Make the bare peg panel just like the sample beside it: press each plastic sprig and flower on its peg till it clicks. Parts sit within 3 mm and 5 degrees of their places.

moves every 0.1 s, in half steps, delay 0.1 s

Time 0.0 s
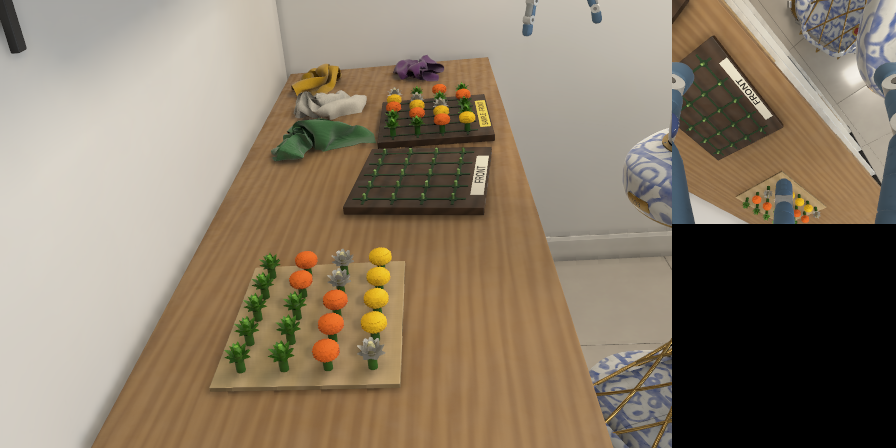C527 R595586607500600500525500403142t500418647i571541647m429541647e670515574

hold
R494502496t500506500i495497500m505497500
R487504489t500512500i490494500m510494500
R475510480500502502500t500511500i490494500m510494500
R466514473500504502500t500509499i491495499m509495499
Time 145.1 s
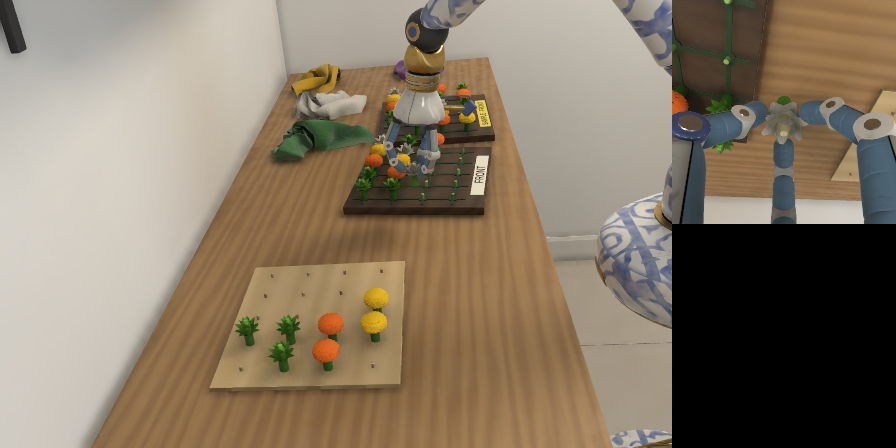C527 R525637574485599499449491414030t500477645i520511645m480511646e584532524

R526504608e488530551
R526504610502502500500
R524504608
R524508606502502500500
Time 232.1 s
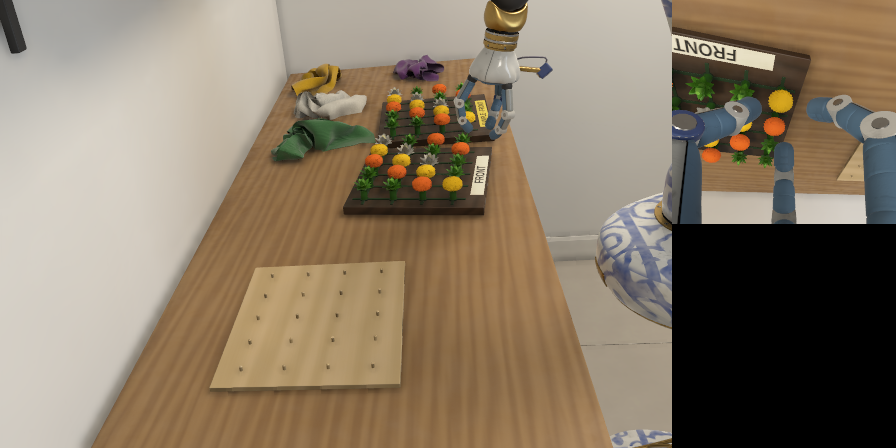C527 R562623577480598500448490415042t500471647i525515646m475515647e607519516

R522488498
hold
hold
hold
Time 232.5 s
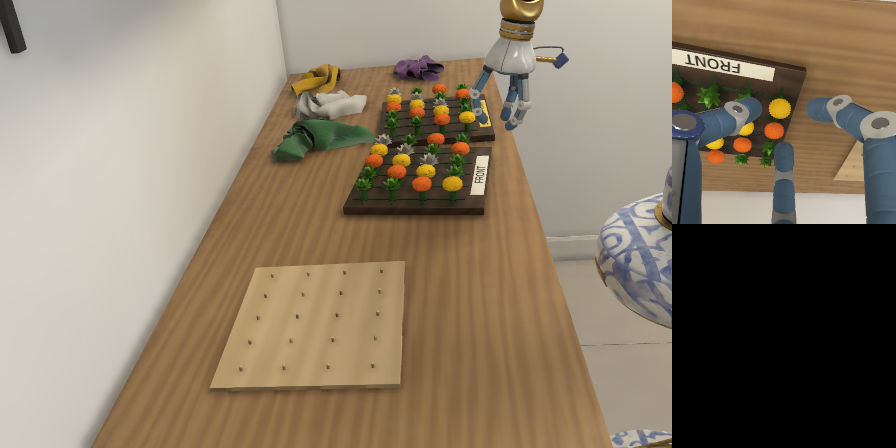C527 R565622577481598500448490415042t500471647i525515646m475515647e610518515

hold
hold
hold
hold
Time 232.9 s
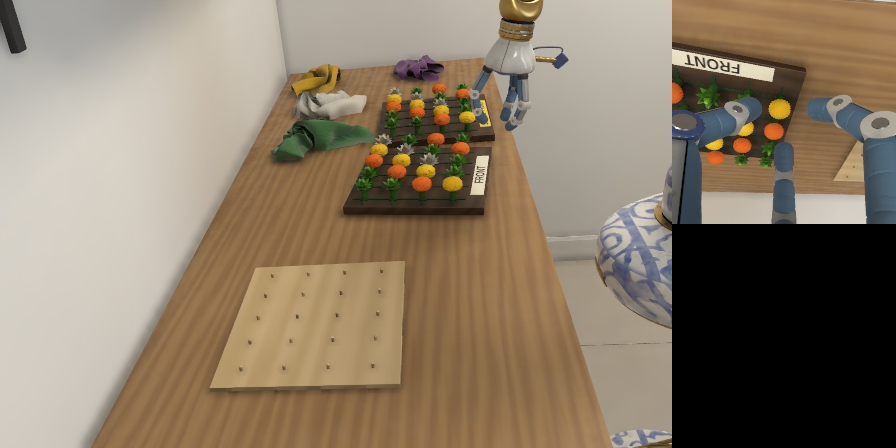C527 R565622576481598500448490415042t500471647i525515646m475515647e609518515

hold
hold
hold
hold
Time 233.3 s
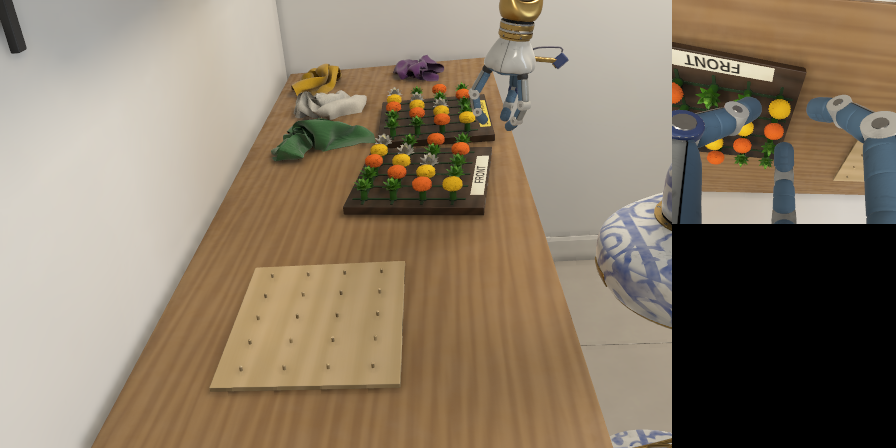C527 R565622577481598500448490415042t500471647i525515646m475515647e609518515

hold
hold
hold
hold
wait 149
done
